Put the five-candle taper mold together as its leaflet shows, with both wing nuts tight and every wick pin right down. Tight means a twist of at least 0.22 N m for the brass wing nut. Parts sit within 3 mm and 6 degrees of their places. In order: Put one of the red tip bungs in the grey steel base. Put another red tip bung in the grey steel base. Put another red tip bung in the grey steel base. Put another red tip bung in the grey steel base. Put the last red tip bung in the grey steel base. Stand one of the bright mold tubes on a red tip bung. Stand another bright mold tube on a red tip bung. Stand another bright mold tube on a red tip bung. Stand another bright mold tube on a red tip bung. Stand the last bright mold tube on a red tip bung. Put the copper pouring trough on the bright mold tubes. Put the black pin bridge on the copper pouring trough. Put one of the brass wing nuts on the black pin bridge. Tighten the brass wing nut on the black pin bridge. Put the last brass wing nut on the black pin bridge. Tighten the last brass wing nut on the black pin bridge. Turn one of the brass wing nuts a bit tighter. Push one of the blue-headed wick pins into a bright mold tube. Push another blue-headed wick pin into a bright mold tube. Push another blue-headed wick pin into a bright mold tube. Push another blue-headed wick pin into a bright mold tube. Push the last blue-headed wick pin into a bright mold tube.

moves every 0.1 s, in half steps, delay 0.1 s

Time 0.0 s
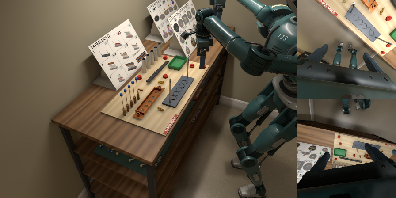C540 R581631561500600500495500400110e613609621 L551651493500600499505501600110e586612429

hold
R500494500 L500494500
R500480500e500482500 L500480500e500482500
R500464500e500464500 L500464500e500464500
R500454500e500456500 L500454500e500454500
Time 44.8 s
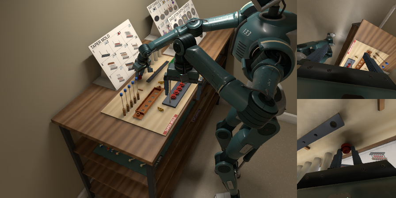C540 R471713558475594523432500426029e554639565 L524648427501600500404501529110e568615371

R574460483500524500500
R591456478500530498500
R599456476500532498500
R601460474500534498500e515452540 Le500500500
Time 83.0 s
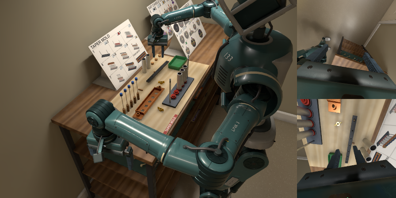C540 R501683565500600500401500513041e576620579 L463661361501600500405501530110e529617329

R440514586
R445512579
R454510563
R465508545
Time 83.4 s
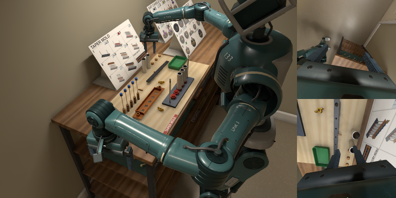C540 R488686584500600500401500513041e562622573 L463661361501600499405501530110e529617329

R481506522
R495502505
R500500500
hold
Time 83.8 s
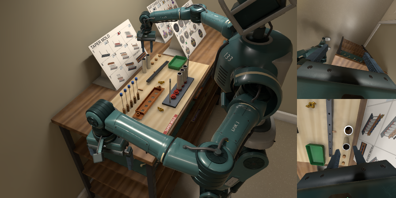C540 R486686586500600500401500512041e559623571 L463661361501600500405501530110e529617329

R500506500
R500520500
R500534500
R500546500
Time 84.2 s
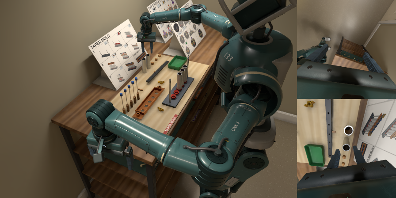C540 R486690586500600500401500512041e559625571 L463661361501600500405501530110e529617329

R500548500
R502536500
R500520500
hold
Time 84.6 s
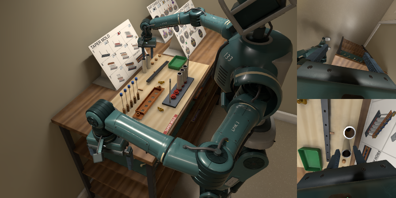C540 R486698586500600500401500512041e558628571 L463661361501600500405501530110e529617329

R500502498
R500500500500502500474
hold
R500500500
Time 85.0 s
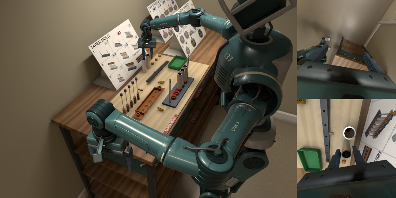C540 R486698587500600500401500513028e558628571 L463661361501600500405501530110e529617329

hold
hold
hold
R500492500
R500480500
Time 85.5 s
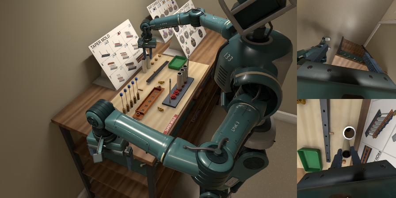C540 R486698586500600500401500513026e558628571 L463661361501600500405501530110e529617329

R503458493
R511442480500500498500
R524442451499500496500
R535452425499500494500e531466517
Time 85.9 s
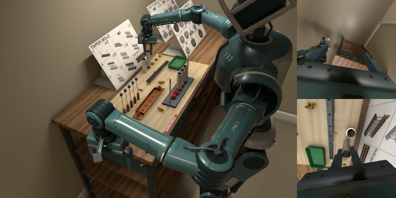C540 R487689583501600501401501513026e560625572 L463661361501600500405501530110e529617329

R541458413499500492500e533472514
R543460411499500492500
R543460411499500492500
R543460411498500490500
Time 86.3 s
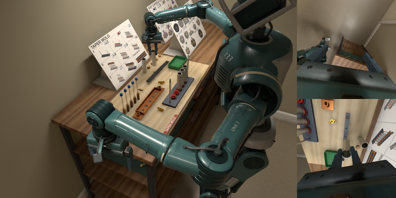C540 R496680565505600501401505513026e567619575 L463661361501600500405501530110e529617329

R543458409496500491500
R543458409497500492500
R543460411499500492500
R543460411499500492500e491480494
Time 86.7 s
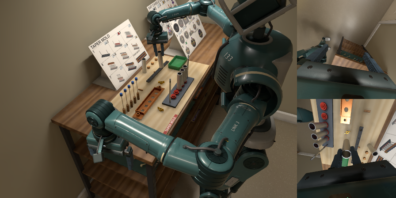C540 R506671546511599499402511513026e569616576 L463661361501600500405501530110e529617329

R543458409499500492500e486474490
R543460409496500491500
R543466409496500491500
R541480411499500492500
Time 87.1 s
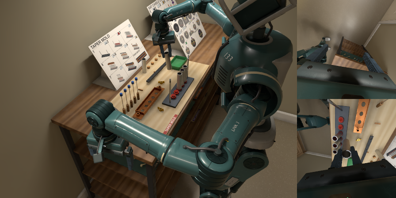C540 R516663527517599498402517513026e567611574 L463661361501600499405501530110e529617329

R532522431499500494500
R521566456
R509594480497500496500e486534499
R501600494e487534498
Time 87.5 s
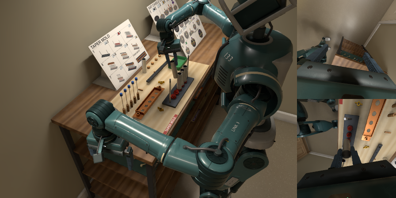C540 R522671514520598498403521513026e561612571 L463661361501600500405501530110e529617329

R500586498
R500564500
R500534500
hold
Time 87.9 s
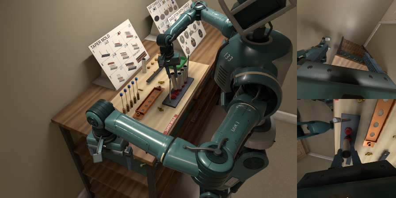C540 R522687513521598497403521513026e559619571 L463661361501600500405501530110e529617329

R500500500
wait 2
R500506502
R500514502
R500514500
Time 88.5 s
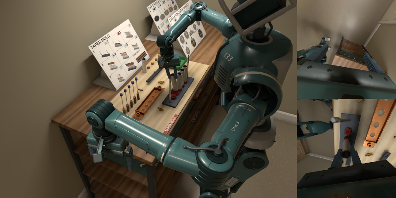C540 R522688514521598497403521513026e559620571 L463661361501600500405501530110e529617329

R500508500
R502504500
R504502499500500502500
R506500499501500504500
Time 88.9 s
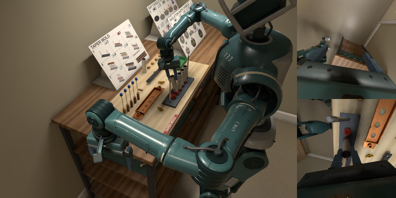C540 R522691514521598497403521513026e559621571 L463661361501600500405501530110e529617329

R506500499501500506500
R508500499502500512500
R512500498503500516500
R512500500503500518500
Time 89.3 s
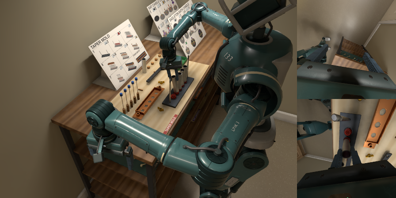C540 R523691513516599498402516513026e561621572 L463661361501600500405501530110e529617329

R510502498501500518500
R508506499503500516500
R506510499502500510500
R504506499501500506500
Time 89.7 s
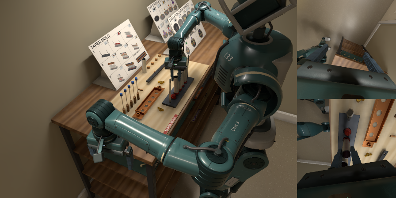C540 R526692513502600500401502513026e566621575 L463661361501600500405501530110e529617329

R502502500500500502500
hold
hold
R500500500
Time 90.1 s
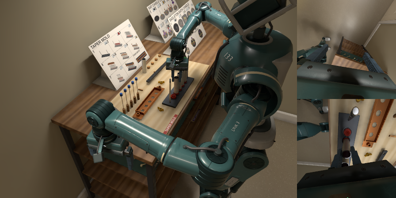C540 R526692513500600500401500513026e566622575 L463661361501600500405501530110e529617329

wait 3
R500500500500500500515
R500500500500500500511
hold
hold
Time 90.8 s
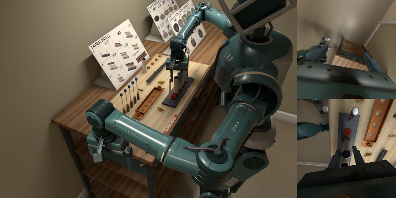C540 R526692513500600500401500513037e566622575 L463661361501600500405501530110e529617329

R500498500
R500478500
R498452502
R482442526
R461448554500500500504
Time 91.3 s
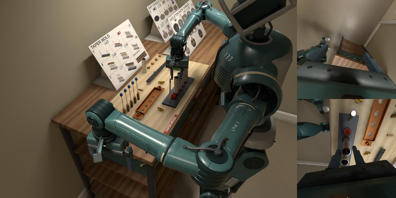C540 R526687513500600500401500513037e567620575 L463661361501600500405501530110e529617329

R444464573
R438480584
R435490589
R433498589e498494498
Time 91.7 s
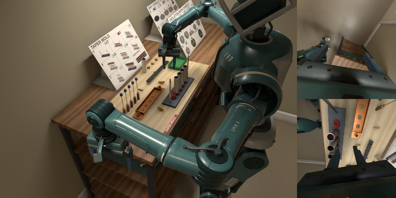C540 R515679528500600500401500513041e572618577 L463661361501600500405501530110e529617329

R433504589
R433506589
R435512589
R432516587
